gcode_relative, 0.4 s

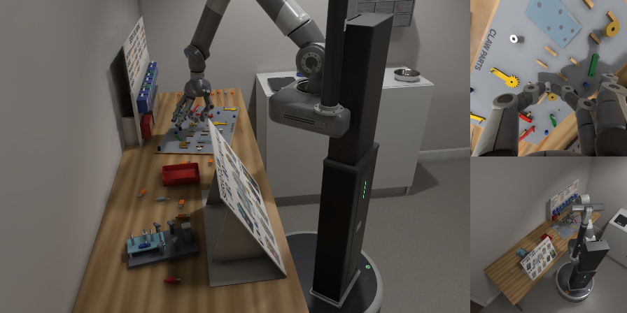R 564 62 925, 3 6 -100, 46 89 7, 7, tips 0 -17 175, 30 104 173, 0 13 177, -30 100 174. Base. Camera -486 1220 1611, 52 -70 -50, -81 -58 -4

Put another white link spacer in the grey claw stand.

G91 G1 X-6.9 Y12.0 Z1.5 A0.0 B0.0 C-0.7 S0.0
